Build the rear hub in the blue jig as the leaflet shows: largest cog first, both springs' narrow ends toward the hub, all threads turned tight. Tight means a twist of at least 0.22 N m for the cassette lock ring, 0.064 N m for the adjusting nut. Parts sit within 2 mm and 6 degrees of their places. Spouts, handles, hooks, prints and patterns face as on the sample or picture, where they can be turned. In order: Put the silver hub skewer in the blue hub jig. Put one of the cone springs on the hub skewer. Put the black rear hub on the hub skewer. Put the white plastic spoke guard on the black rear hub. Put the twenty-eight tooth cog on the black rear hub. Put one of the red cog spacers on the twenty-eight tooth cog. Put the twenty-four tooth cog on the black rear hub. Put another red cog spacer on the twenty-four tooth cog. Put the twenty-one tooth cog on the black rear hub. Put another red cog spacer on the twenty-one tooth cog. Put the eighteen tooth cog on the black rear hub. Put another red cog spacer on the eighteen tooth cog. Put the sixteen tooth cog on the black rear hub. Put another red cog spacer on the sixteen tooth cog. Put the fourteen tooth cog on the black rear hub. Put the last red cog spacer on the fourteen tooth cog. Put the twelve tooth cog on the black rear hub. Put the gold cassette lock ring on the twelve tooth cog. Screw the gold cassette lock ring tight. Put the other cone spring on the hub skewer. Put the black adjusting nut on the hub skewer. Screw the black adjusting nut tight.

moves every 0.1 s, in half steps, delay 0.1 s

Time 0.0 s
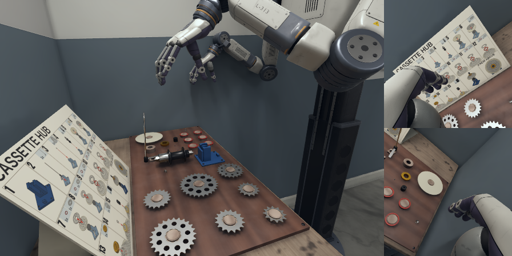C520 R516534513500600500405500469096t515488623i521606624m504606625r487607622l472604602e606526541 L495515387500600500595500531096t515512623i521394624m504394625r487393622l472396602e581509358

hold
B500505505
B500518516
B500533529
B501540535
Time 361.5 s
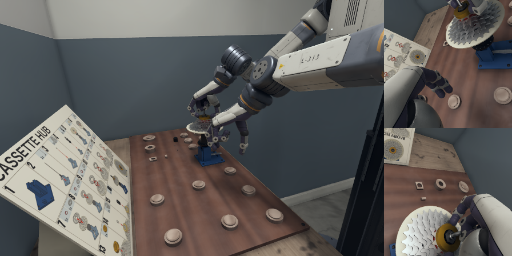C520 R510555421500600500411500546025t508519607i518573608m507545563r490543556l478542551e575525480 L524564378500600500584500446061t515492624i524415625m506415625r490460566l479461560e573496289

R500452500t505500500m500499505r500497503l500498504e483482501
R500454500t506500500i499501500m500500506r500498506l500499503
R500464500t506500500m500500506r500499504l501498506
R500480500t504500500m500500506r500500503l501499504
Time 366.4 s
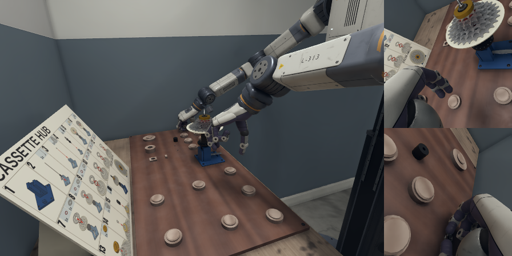C520 R488597503488596523405495469003t517533606i519558608m506544574r490540566l479539559e588514518 L524564378500600500584500446061t515492624i524415625m506415625r490460566l479461560e573496289

Rt501501500i500498500r500500498
Rt500501500
Rm500500499
hold
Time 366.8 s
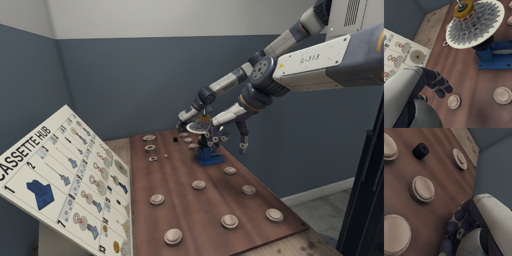C520 R488597503487596523405495469002t518533606i519557608m506544572r490540564l478539558e588514518 L524564378500600500584500446061t515492624i524415625m506415625r490460566l479461560e573496289

hold
R500492500
R502482499
R503466485500498500500
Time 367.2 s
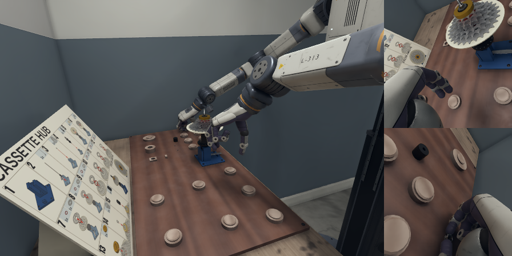C520 R488597503488596523405495469002t517533606i519557608m506544571r490540564l478539558e588514518 L524564378500600500584500446061t515492624i524415625m506415625r490460566l479461560e573496289

R507454465500496500500
R515446440500492500500
R523444421500490497500
R524442413500488497500e501488510
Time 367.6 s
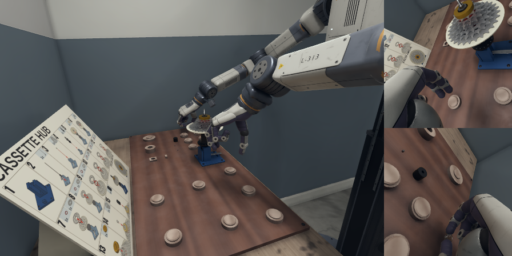C520 R491587494487596523406495466002t517533606i519557608m506544571r490540564l478539558e590513521 L524564378500600500584500446061t515492624i524415625m506415625r490460566l479461560e573496289

R522440408500488500500e495488507
R522442408500488500500
R524442410500490500500
R522442411499490498500
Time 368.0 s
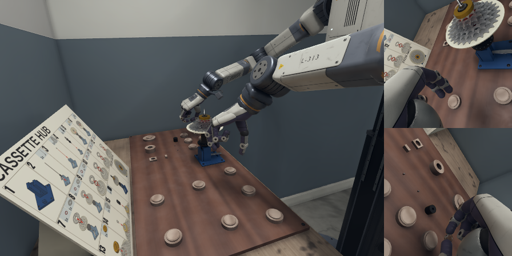C520 R495575476485596522409496458002t517533606i519557608m506544571r490540564l478539558e590511522 L524564378500600500584500446061t515492624i524415625m506415625r490460566l479461560e573496289

R522440408499488498500
R522440408500488500500
R524442410500488500500
R524442410500488500500
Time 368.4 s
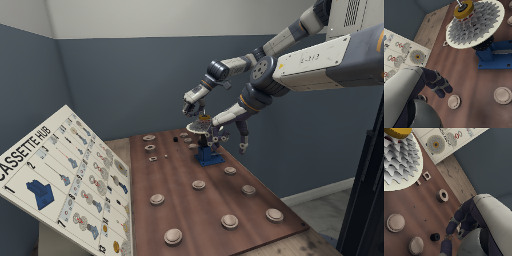C520 R500563458483596521413495451002t517533606i519557608m506544571r490540564l478539558e587510520 L524564378500600500584500446061t515492624i524415625m506415625r490460566l479461560e573496289

R521442412500490500500e464490473
R522442411500490500500
R524442410499488498500
R524444413499488498500
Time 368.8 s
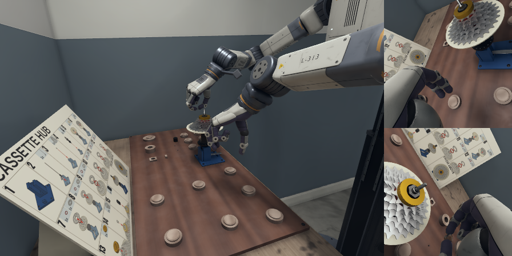C520 R504552440482596519417495445002t517533606i519557608m506544571r490540564l478539558e580509514 L524564378500600500584500446061t515492624i524415625m506415625r490460566l479461560e573496289

R520446418500490500500
R516464435500492500500
R511482454500494500500
R506496476
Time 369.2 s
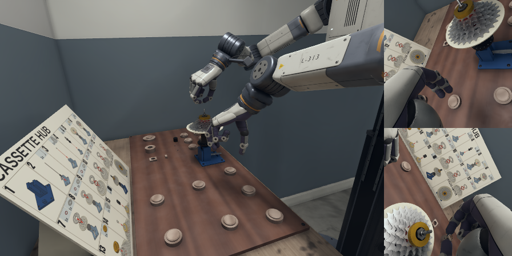C520 R508543425481596518421495439002t517533606i519557608m506544571r490540564l478539558e572508506 L524564378500600500584500446061t515492624i524415625m506415625r490460566l479461560e573496289

hold
hold
hold
hold
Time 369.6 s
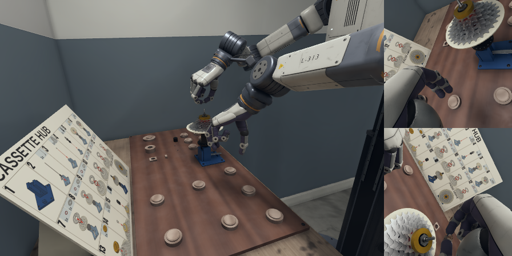C520 R508542423480596518421495439002t517533606i519557608m506544571r490540564l478539558e571508504 L524564378500600500584500446061t515492624i524415625m506415625r490460566l479461560e573496289

R503512497
R506524495
R506528495
R505524496
R500520497
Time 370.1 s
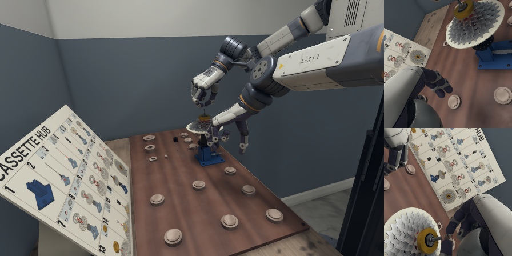C520 R509546422481596518421495439002t517533606i519557608m506544571r490540564l478539558e572510503 L524564378500600500584500446061t515492624i524415625m506415625r490460566l479461560e573496289

R500520497
R500520500
R500518500e501500502
R500512500
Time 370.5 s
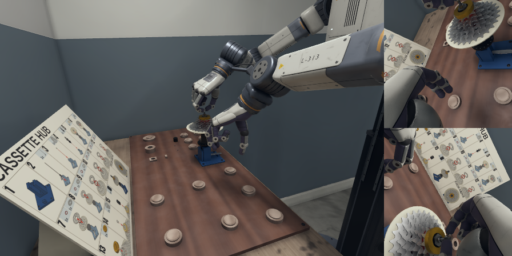C520 R509550421481596518421495439002t517533606i519557608m506544571r490540564l478539558e573512503 L524564378500600500584500446061t515492624i524415625m506415625r490460566l479461560e573496289

R500504500
hold
hold
hold
Ri500499500
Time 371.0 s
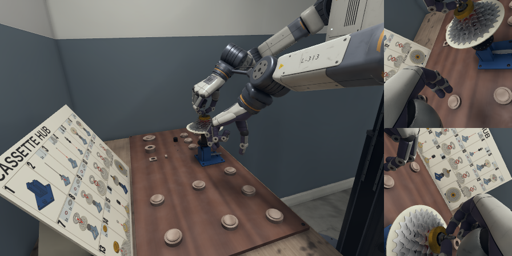C520 R509551421480596518421495439002t517533606i519557608m506544571r490540564l478539558e573512503 L524564378500600500584500446061t515492624i524415625m506415625r490460566l479461560e573496289

Rt500499500i500501500
Rt500496500i500503500
Rt500494500i500506499
R500496500i499507499m500500501r500500501l500500501
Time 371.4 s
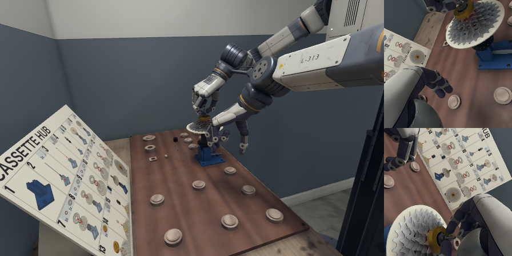C520 R509551422480596518421495439006t517531606i519559608m506544571r490540564l478539558e573512503 L524564378500600500584500446061t515492624i524415625m506415625r490460566l479461560e573496289

R503484497t500499500i499505500m500500502r500500502
R506468495
R508460491m500500502l501500501
R508460491
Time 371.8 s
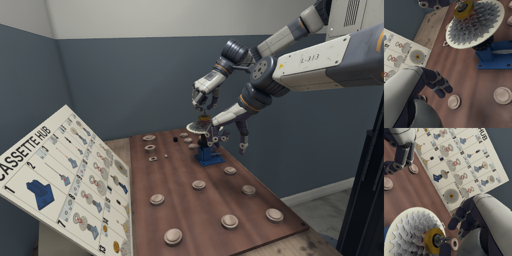C520 R510547421480596518421495439011t517528606i518565608m506544573r490540565l478539559e573511503 L524564378500600500584500446061t515492624i524415625m506415625r490460566l479461560e573496289

R505474496
R502488499
hold
hold
Rt500500502i500501502m500500501
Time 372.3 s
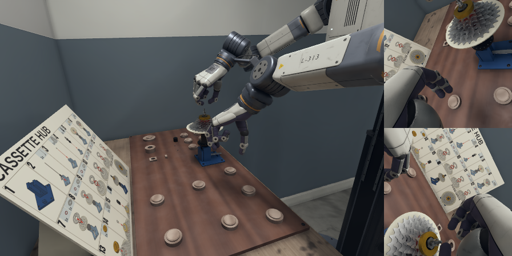C520 R511543420480596518421495439011t517528606i518565608m506544574r490540566l479539559e571509502 L524564378500600500584500446061t515492624i524415625m506415625r490460566l479461560e573496289

Rt501494509i499509511m499501512
Rt501479517i500523517m498513534
Rt500467515i503532513m499544547
Rt498469508i507529505m499557537
Rt498480501m502543517
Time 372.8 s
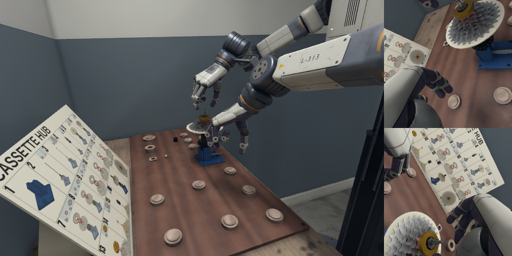C520 R511543420480596518421495439049t518509623i518589625m504557610r490540566l479539559e571509502 L524564378500600500584500446061t515492624i524415625m506415625r490460566l479461560e573496289

Rt497490499i504507499m502525502
hold
hold
R493504511499508498500t500512501i500488501m500490499
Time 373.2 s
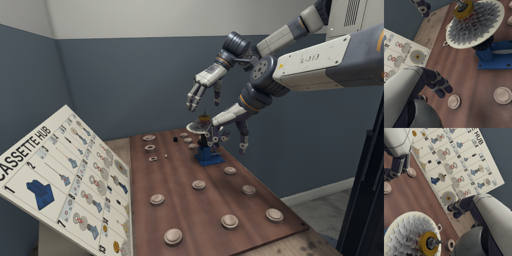C520 R511543420480596518421495439096t515488623i524606624m506604626r490540566l479539559e571509502 L524564378500600500584500446061t515492624i524415625m506415625r490460566l479461560e573496289

R484508521497516500500t500516501
R477512532496524501500t500515501i500487500m500489500
R474514537494530499500t500512500i500489500m500488500
R471518543494534499500t500513500i500488500m500488500
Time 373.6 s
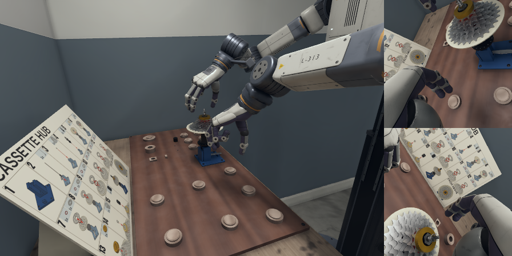C520 R508544424482597518416494447076t515503624i524593625m506594625r490540566l479539559e572510503 L524564378500600500584500446061t515492624i524415625m506415625r490460566l479461560e573496289

R468522545493536501500t500513500i500488500m500488500
R466524547493538501500t500511500i500488500m500488500
R468524545493538501500t500509500i500488500m500488500
R469528544494538499500t500505500i500496500e506510495
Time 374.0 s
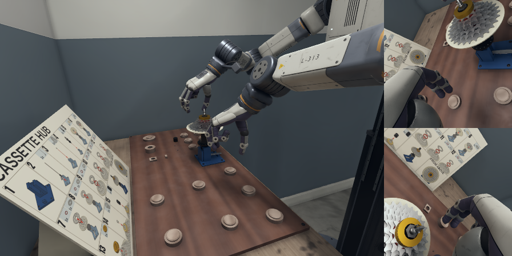C520 R502548433487598517405492470047t515517624i524578625m506579625r490540566l479539559e575513503 L524564378500600500584500446061t515492624i524415625m506415625r490460566l479461560e573496289

R469528544493538501500t500500499i500499500m500499500e503508495
R469530544493538501500t500502500i500496500m500496500
R471532543493538501500t500503500
R471532543494538499500i500496500
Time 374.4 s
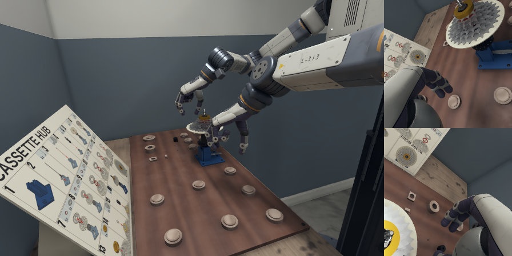C520 R496554442491599515400492496036t515521624i524572626m506572625r490540566l479539559e576515502 L524564378500600500584500446061t515492624i524415625m506415625r490460566l479461560e573496289

R471534540496538501500
R472536539494538502500t500501500i500499500m500499500r500500499l500500499
R472538539493540501500t500501500i499500500r500500501l500500501
R472536541493538501500i500501500
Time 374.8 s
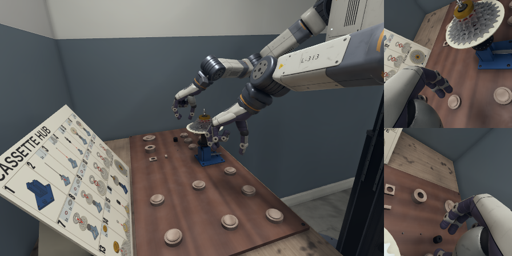C520 R491561450495599512403492523029t515524624i524568625m506568625r490540566l479539559e576519498 L524564378500600500584500446061t515492624i524415625m506415625r490460566l479461560e573496289

R472538539493538501500i500501500m500501500r500500501l500500501
R472542539493538501500
R474542537493538501500
R477544538494538499500
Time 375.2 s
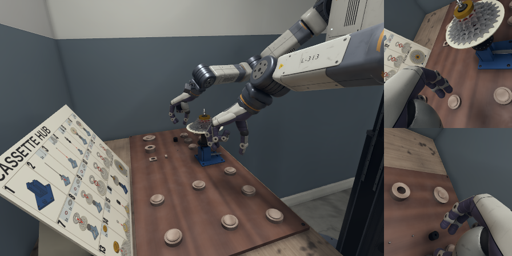C520 R485569458497600507413494549029t515525624i524569625m506568625r490540566l479539560e575521493 L524564378500600500584500446061t515492624i524415625m506415625r490460566l479461560e573496289

R475544536494538499500e482494466
R476546533493536501500
R477548532494534502500
R484548524496526501500
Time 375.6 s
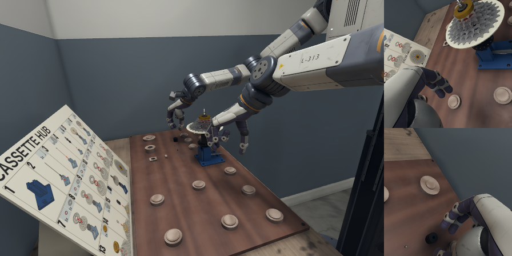C520 R480578465499600503429497570029t515525624i524569625m506569625r490540566l479539560e572520486 L524564378500600500584500446061t515492624i524415625m506415625r490460566l479461560e573496289

R490544516498516501500
R496528508500506500500
R500512503
hold
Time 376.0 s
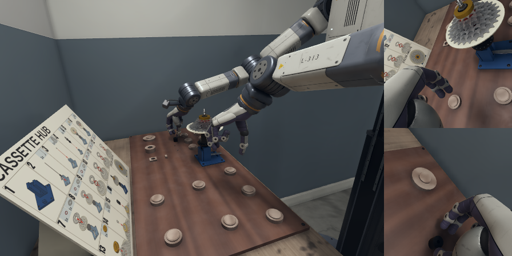C520 R478587469499600501438498579029t515525624i524569625m506569625r490540566l479539560e570520479 L524564378500600500584500446061t515492624i524415625m506415625r490460566l479461560e573496289

hold
R499510498
R499522498
R500526497
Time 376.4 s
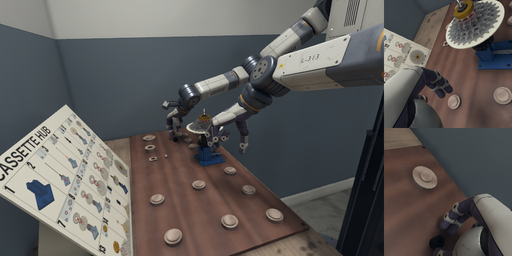C520 R478588469499600501438498579029t515525624i524569625m506569625r490540566l479539560e569519478 L524564378500600500584500446061t515492624i524415625m506415625r490460566l479461560e573496289

R500522497
R500514500
hold
hold
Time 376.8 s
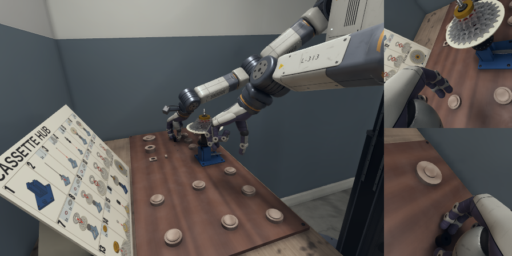C520 R478592469499600501438498579029t515525624i524569625m506569625r490540566l479539560e569520476 L524564378500600500584500446061t515492624i524415625m506415625r490460566l479461560e573496289

hold
Rt500505500i500495500m500495500
hold
Ri500494500m500495500
Rt500504500i500494500m500495500
